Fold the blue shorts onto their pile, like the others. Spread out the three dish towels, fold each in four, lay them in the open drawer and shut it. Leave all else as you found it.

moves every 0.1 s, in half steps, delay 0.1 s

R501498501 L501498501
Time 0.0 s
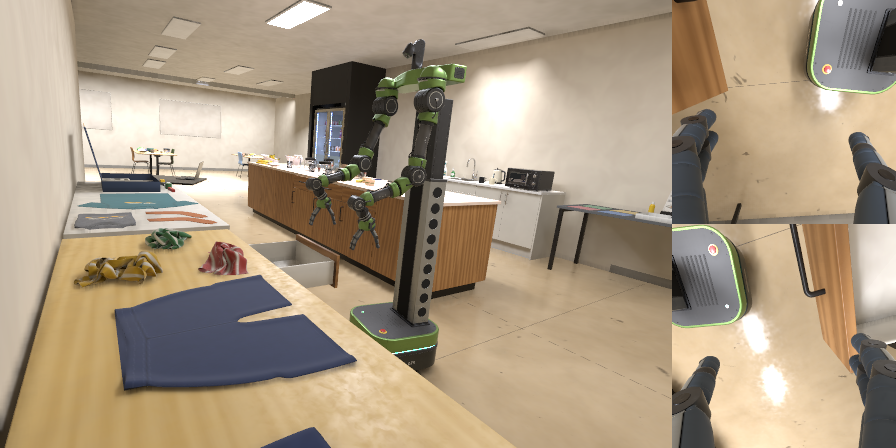C512 R490610783500600500407500462126t500425646i512574647m488574647e542521818 L548622712500600500593500538126t500575645i512426647m488426647e605528731

R497490500499500504500 L496490499499500504500
R492478500495500512500 L486476495495500512500
R480460498491500522500 L473454488491500522500
R472442498487500532500 L458432483487500532500
R464426497485500537500 L447414478483500539500
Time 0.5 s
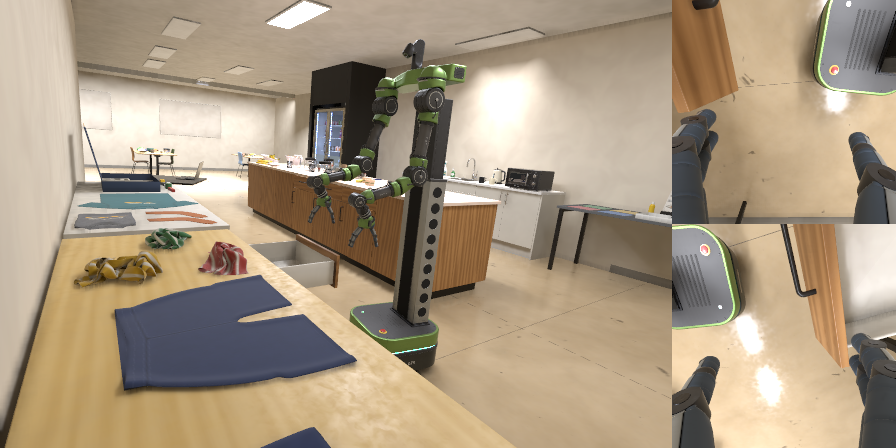C512 R487606783493600497408493462126t500425646i512574647m488574647e545523820 L545618711493600497592507538126t500575645i512426647m488426647e607528732

R462420497483500542500 L441406476483500542500
R457418496482500543500 L439404474482500543500
R456418495481500545500 L437404474482500543500
R456418495481500545500 L438404476481500545500
R457418496481500545500 L437404474481500545500
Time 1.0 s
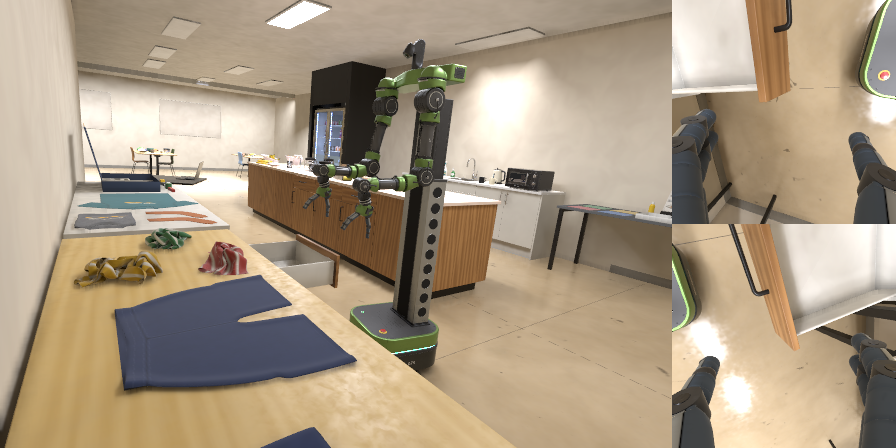C512 R479591782466593486414463465126t500425646i512574647m488574647e555526827 L532600706466593487586536535126t500575645i512426647m488426647e616529735

R453418495485500540500 L435406473482500540500
R449420494485500535500 L428406472485500535500
R440422491488500527500 L421410468487500529500
R436426490490500523500 L414410467490500523500
R432426489491500522500 L411412464491500522500
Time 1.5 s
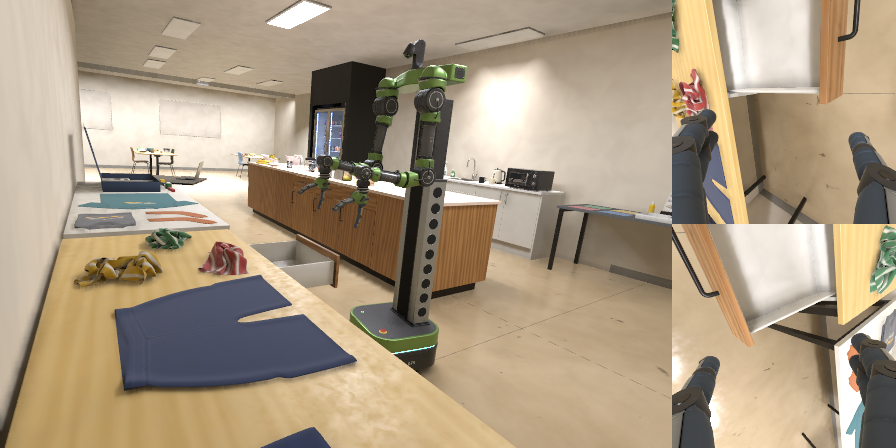C512 R468575780445580477426440470126t500425646i512574647m488574647e561528830 L518582700444580477574560530126t500575645i512426647m488426647e618528736

R433426487492500520500 L409412463492500520500
R434426489492500520500 L411412464492500520500
R434424489492500520500 L411412464492500520500
R434424489492500520500 L412412466491500519500
R433424490492500520500 L411412464491500519500
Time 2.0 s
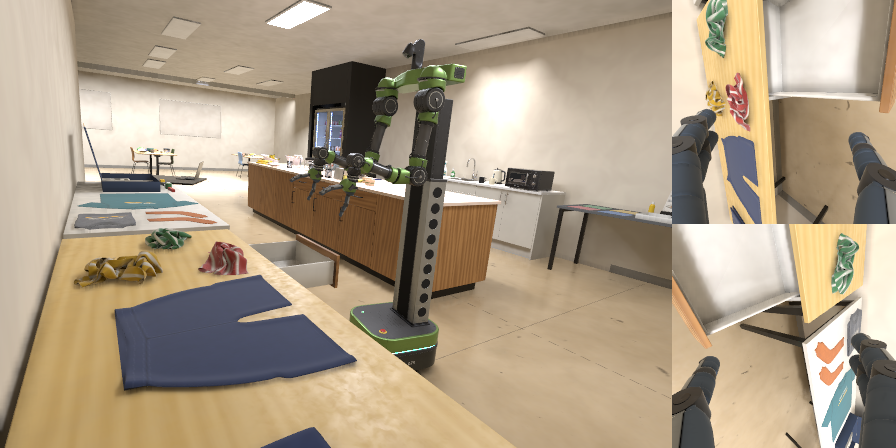C512 R454560778434571473435429473126t500425646i512574647m488574647e555526828 L499564693434571474565571527126t500575645i512426647m488426647e606528732

R433426490491500519500 L409412466491500519500
R432426489491500519500 L409412466492500520500
R433426487492500517500 L409412466492500520500
R434426489494500519500 L411410464492500520500
R442432490494500519500 L419418467492500517500
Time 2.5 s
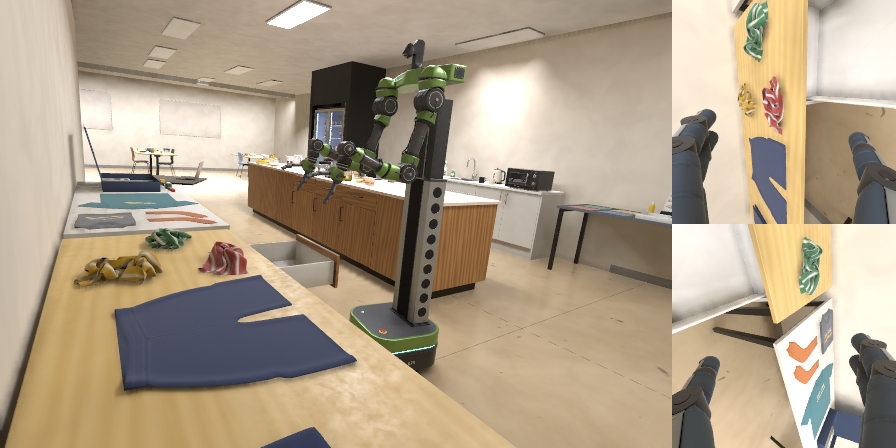C512 R440546775426561470444420477126t500425646i512574647m488574647e547524824 L481547686426560470556580523126t500575645i512426647m488426647e592526727

R450444492494500516500 L434432472495500514500
R467460494 L454452482496500510500
R483476498
R494488500
hold
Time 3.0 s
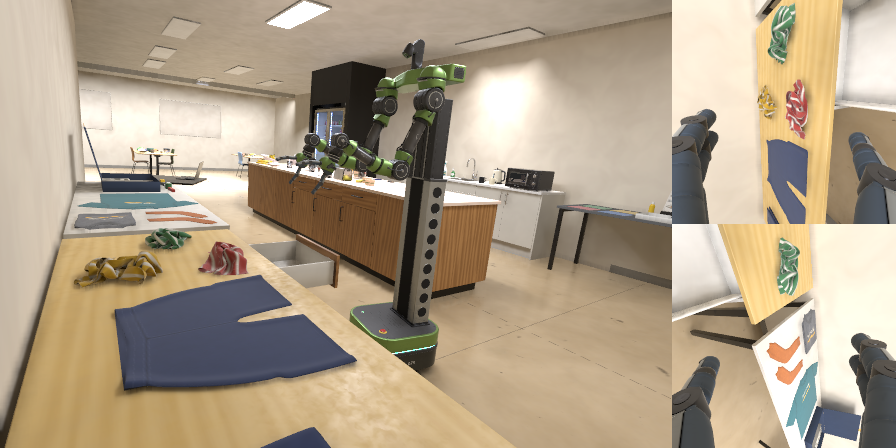C512 R431537774422554468450416480126t500425646i512574647m488574647e540522822 L469536681421553468549585520126t500575645i512426647m488426647e581522723

hold
hold
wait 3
R504498501 L504498501
hold
hold
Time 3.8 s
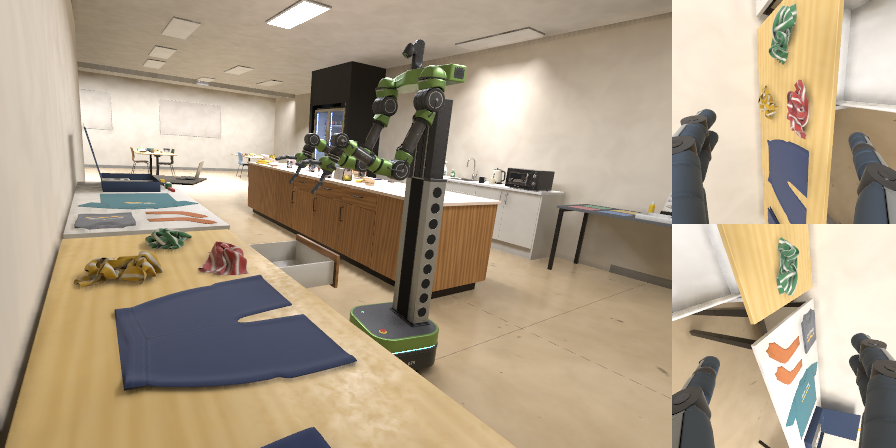C512 R431537774422553468451415480126t500425646i512574647m488574647e540522822 L469536681421553468549585520126t500575645i512426647m488426647e581522723

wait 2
R501498501
B501502500
B504506501
B507510501
B510514501
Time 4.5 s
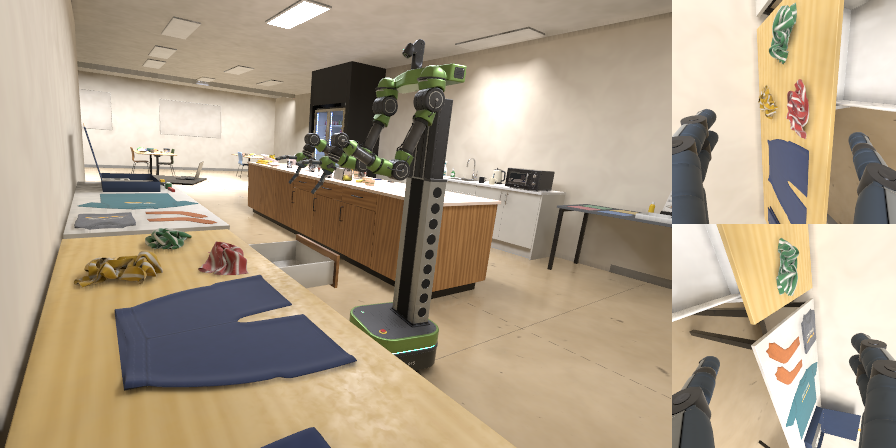C512 R431536773422553468451415480126t500425646i512574647m488574647e540522820 L469536680421553468549585520126t500575645i512426647m488426647e581522720

B512518501
B515523502
B517526503
B519530503
B522533503
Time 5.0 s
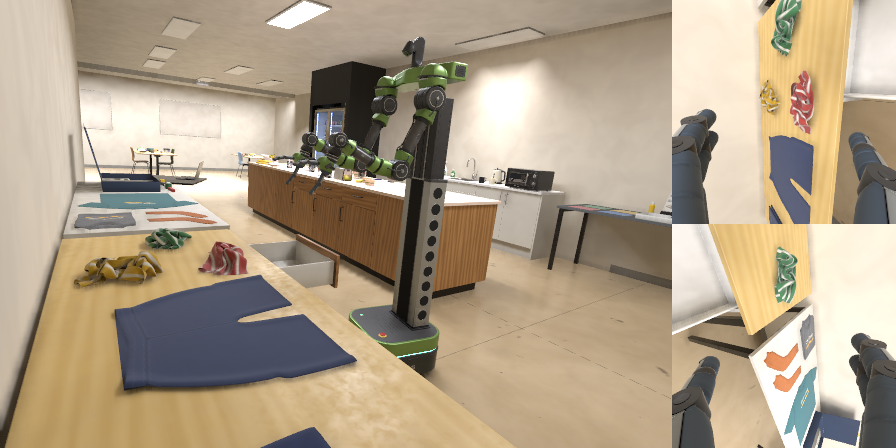C512 R429537760422553467451415480126t500425646i512574647m488574647e538522809 L467536668422553468549585520126t500575645i512426647m488426647e579522710

B524537503
B527540504
B528544504
B531547504
B532549505
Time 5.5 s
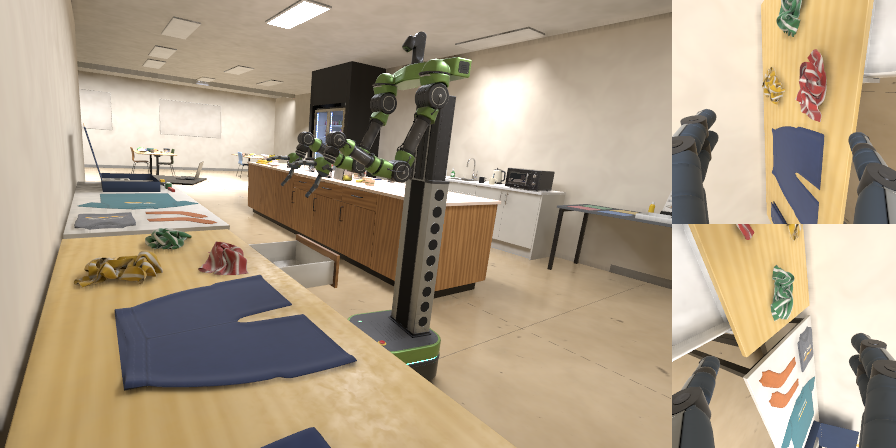C512 R425536735422553466451415479126t500425646i512574647m488574647e533522785 L465536643422553467549585521126t500575645i512426647m488426647e576522687

B534552505
B536554505
B537557505
B538559506
B540561506
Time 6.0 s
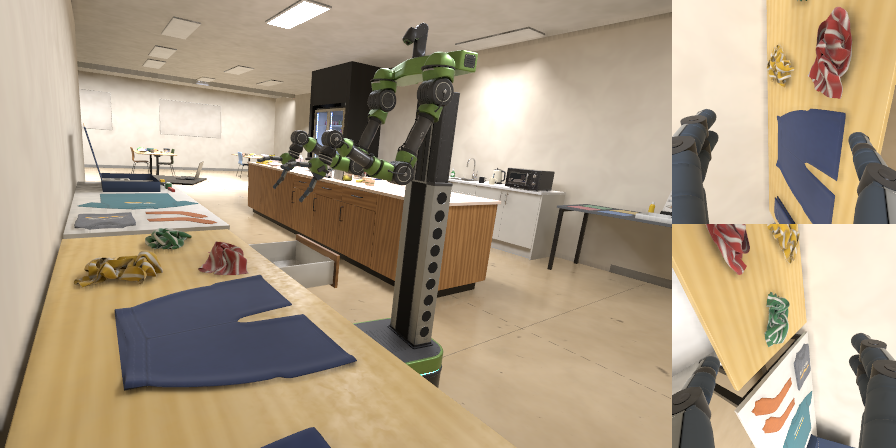C512 R420536700423553465451415478126t500425646i512574647m488574647e527522752 L461536609423553465548585522126t500575645i512426647m488426647e571522654

B541562505
B542563506
B542564506
B543565506
B543566506
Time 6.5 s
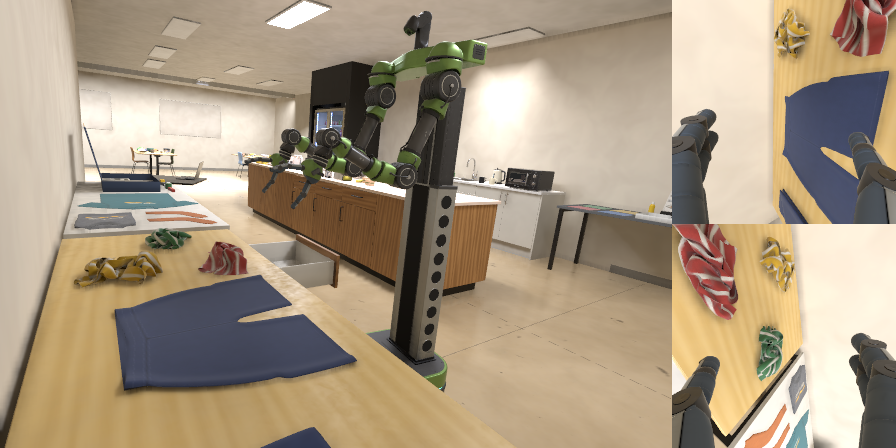C512 R415536658424553463452415477126t500425646i512574647m488574647e521522712 L458536567423553464548585523126t500575645i512426647m488426647e567522615

B543567506
B543567506
B544566506
B543565506
B543565506
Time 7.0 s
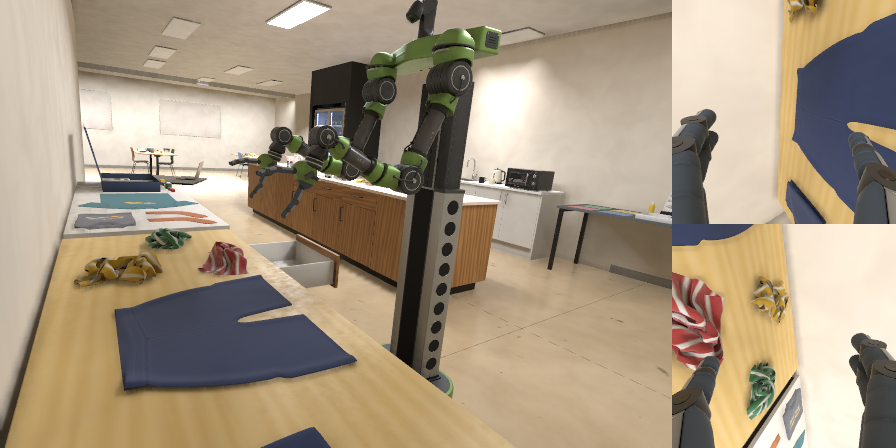C512 R410536609425553462452415476126t500425646i512574647m488574647e514522662 L455536519424553462547585524126t500575645i512426647m488426647e563522566

B542564506
B541563506
B540561506
B539560506
B538558505
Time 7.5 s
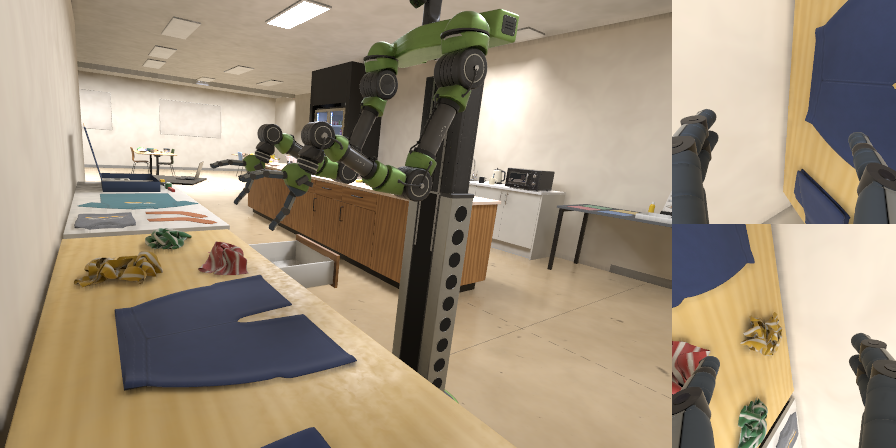C512 R407537570425553460453415475126t500425646i512574647m488574647e510522629 L454536482425553461547585525126t500575645i512426647m488426647e561522535

B536556505
B535553505
B533550505
B531547504
B529545504
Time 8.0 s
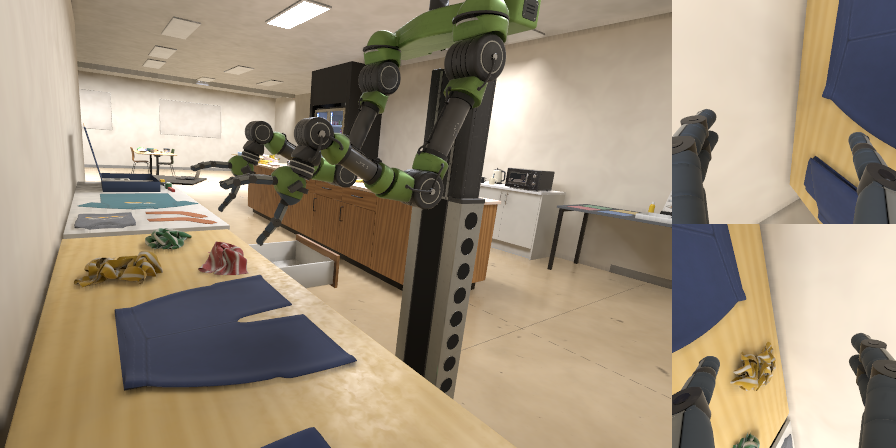C512 R404537530426553459453415474126t500425646i512574647m488574647e506522588 L453536442426553459546585526126t500575645i512426647m488426647e559522495

B527542504
B525538504
B523534503
B521531503
B518528502
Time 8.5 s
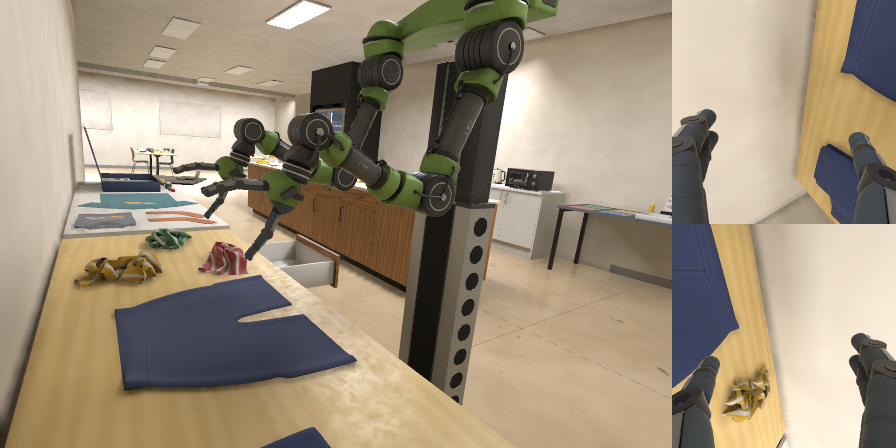C512 R404536505427553458454415473126t500425646i512574647m488574647e505522568 L453536418426553458546585527126t500575645i512426647m488426647e559522475

B516524502
B513520502
B511516502
R502498504 B508512501
B505507500
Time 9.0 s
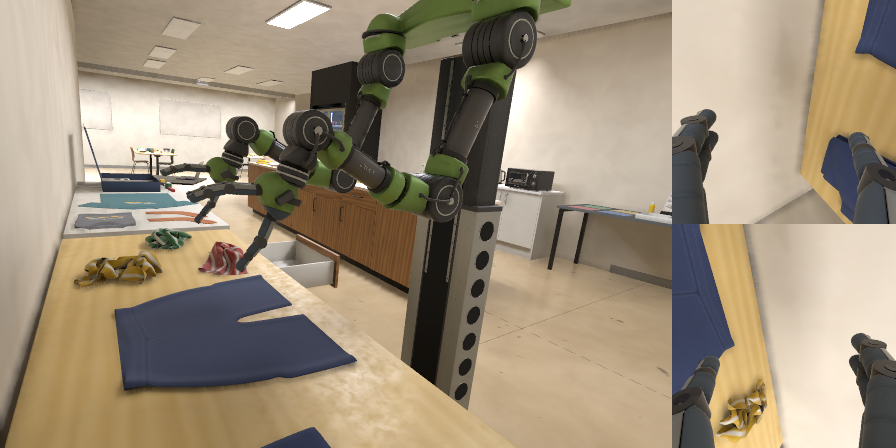C512 R403536490427553457454415473126t500425646i512574647m488574647e504522553 L453536403427553458546585527126t500575645i512426647m488426647e558522461

hold
hold
hold
hold
hold
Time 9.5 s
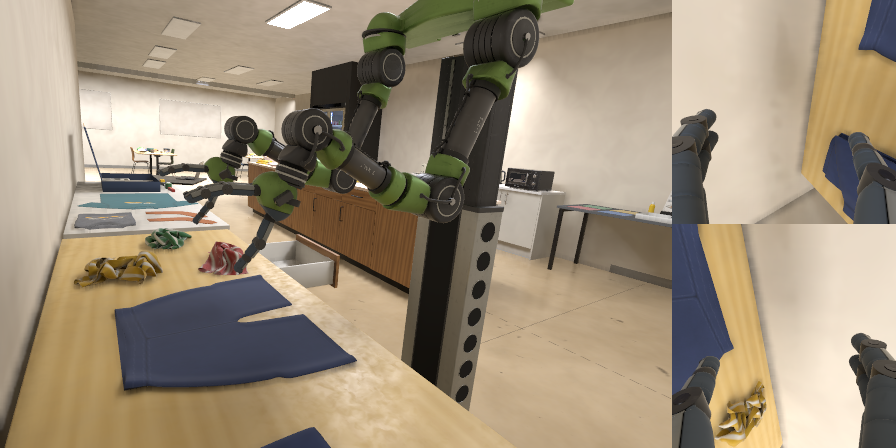C512 R403536488427553457454415473126t500425646i512574647m488574647e504522551 L453536402427553458546585527126t500575645i512426647m488426647e558522459

hold
hold
hold
hold
hold
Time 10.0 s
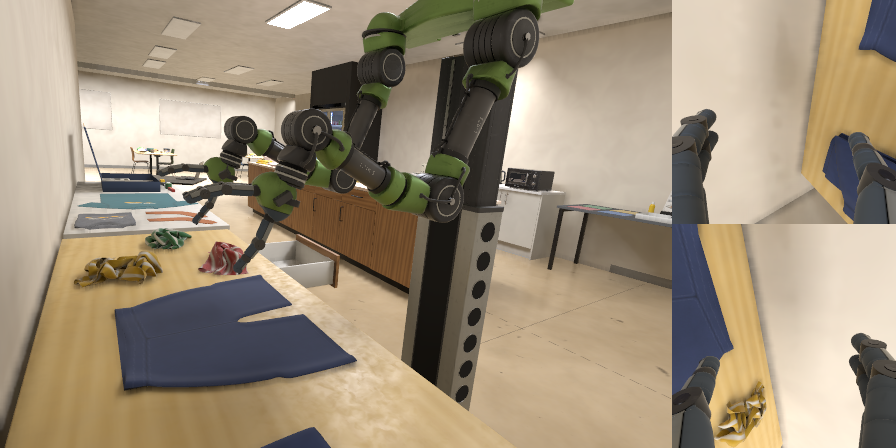C512 R403536488427553457454415473126t500425646i512574647m488574647e504522551 L453536401427553458546585527126t500575645i512426647m488426647e558522458

R506496503496504496500 L510500495504496501500
R510494498493510493500 L516504485510490504500
R517490496487518485500 L529510472519482506500
R521488495482524481500 L538514464526474507500
R524486495479528478500 L543516458530470509500
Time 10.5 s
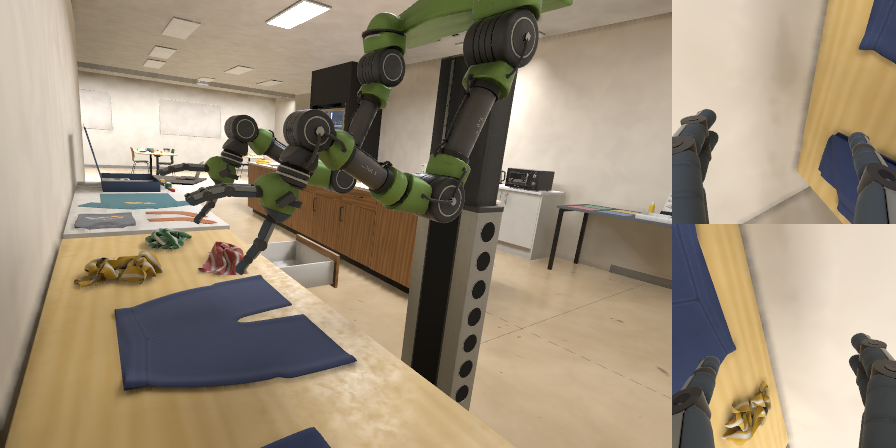C512 R403536488427554459450416478126t500425646i512574647m488574647e504522551 L455537400428554457543584532126t500575645i512426647m488426647e559522458

R527486495478528477500 L546516456532470510500
R527486495476528476500 L546516456532470510500
R527484495476528476500 L548518457532470510500
R525484496478530474500 L548518457533468508500
R525486496478530474500 L546518456533468508500
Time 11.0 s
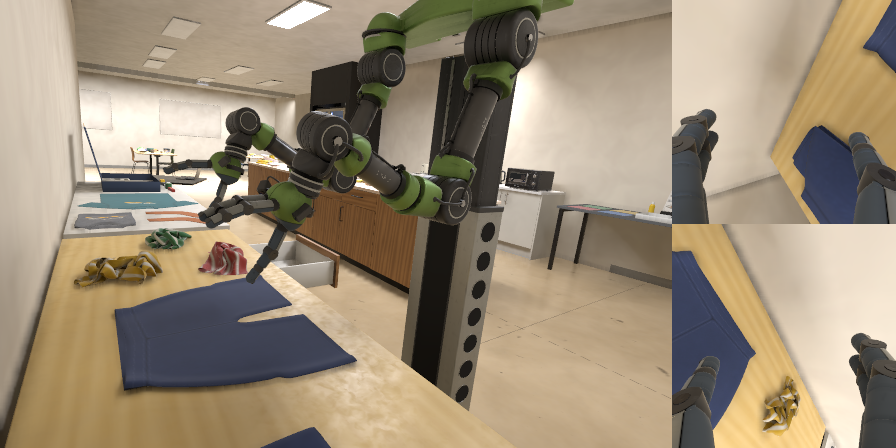C512 R408534487428560464436423501126t500425646i512574647m488574647e503521550 L463541391433559455529577557126t500575645i512426647m488426647e561522455

R525486496478530474500 L548516454532468510500
R525486496478530477500 L548516454532468510500
R525486496478530477500 L548516454532468510500
R525486496478530477500 L546518456532468510500
R525486496476528476500 L546516456532470510500
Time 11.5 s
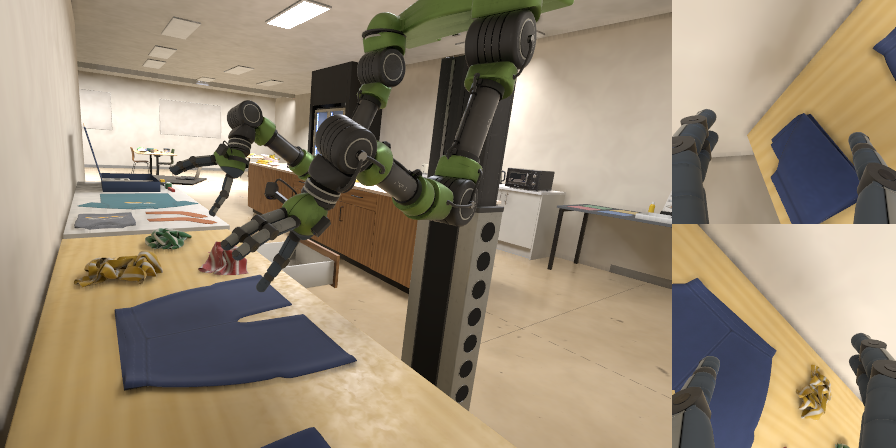C512 R413531486432566469427437526126t500425646i512574647m488574647e503521550 L472545382439565454510563577126t500575645i512426647m488426647e564522451

R525484496476528476500 L546516456532470510500
R524486498476528476500 L548516454532470510500
R524486498476530476500 L548518454532468510500
R524486498476530476500 L548518454533468508500
R524486498476530476500 L546516456533468508500
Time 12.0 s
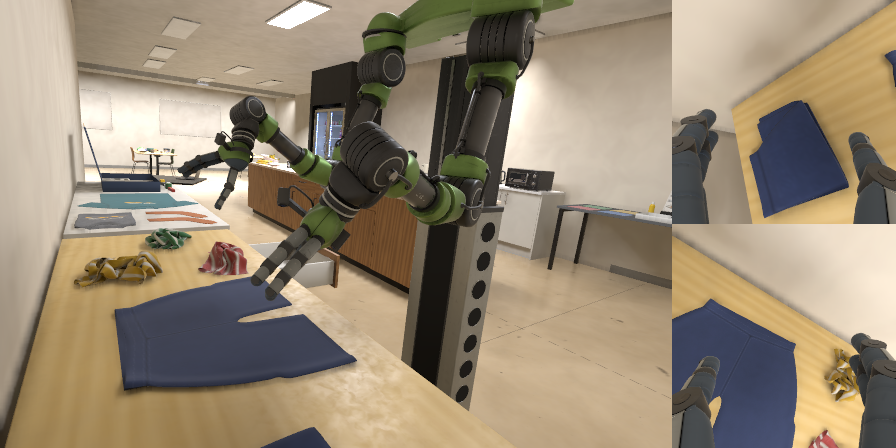C512 R417529484437572471425455550126t500425646i512574647m488574647e503522551 L481548372444571457489545589126t500575645i512426647m488426647e566521446

R525486496478530477500 L546516456532468510500
R524486498478530477500 L546516456532468510500
R525486496476530476500 L548518454532468510500
R525486499478528474500 L548518454532470510500
R524484498476528476500 L548516454530470509500
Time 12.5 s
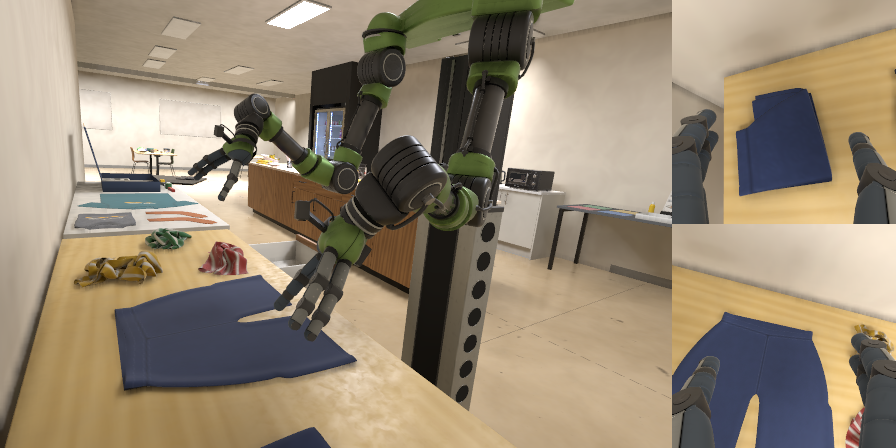C512 R422526483444578472432476570126t500425646i512574647m488574647e505522552 L490552363449577462467523592126t500575645i512426647m488426647e569520441

R524486498478528477500 L546516456530470509500
R521488498481526480500 L539514463526474507500
R517490499485520484500 L531510472522478506500
R513494501491512489500 L521506484513486504500
R506496503494506495500 L511502494
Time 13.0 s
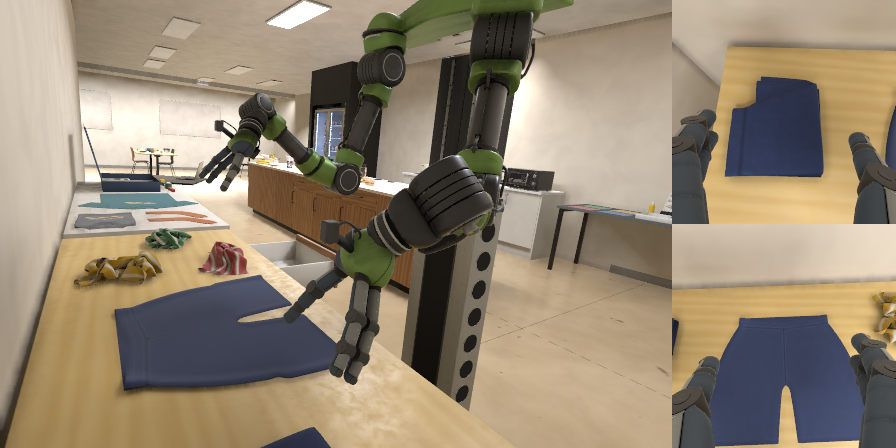C512 R427524482451582470445498584126t500425646i512574647m488574647e507523554 L499556354451581469449502586126t500575645i512426647m488426647e571518435

hold
hold
hold
hold
hold
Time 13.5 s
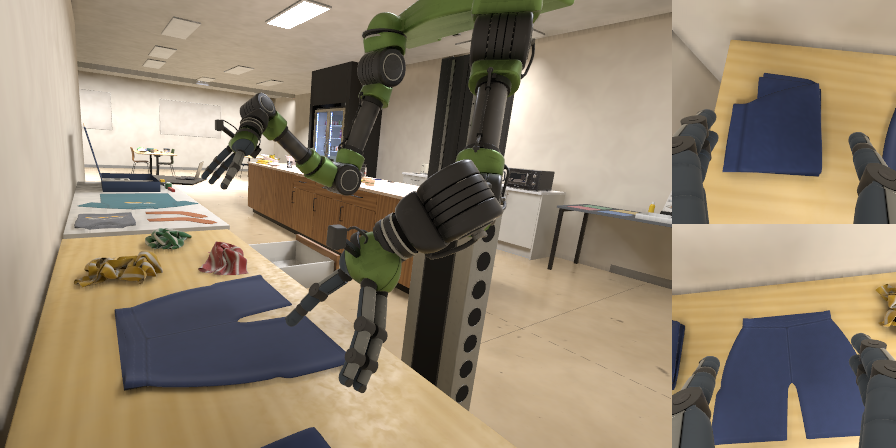C512 R427524482452582469447500585126t500425646i512574647m488574647e507523554 L499556353451582469447500585126t500575645i512426647m488426647e571518434

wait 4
B501499503
R502498504 B505494513
B510488527
B515482542
B520477554
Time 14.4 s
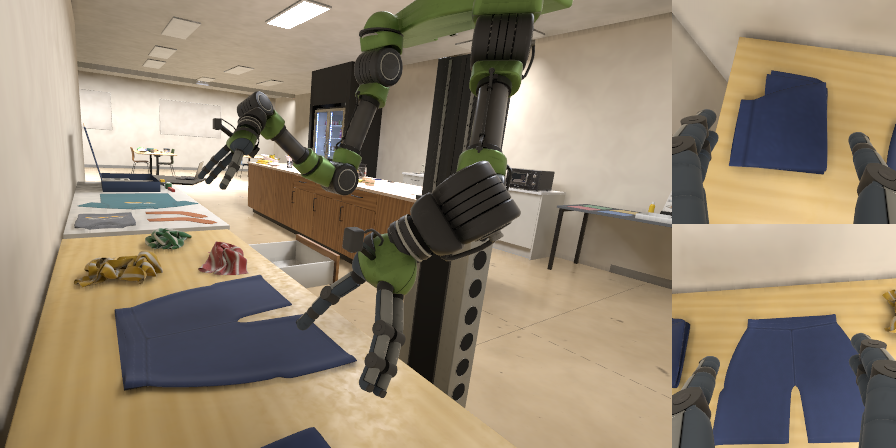C512 R427523474454582466441500581126t500425646i512574647m488574647e501523551 L507556350453582466441500581126t500575645i512426647m488426647e573518436

L496498504 B524473564
R497500503 B527470572
B529468577
B530468578
B529469576
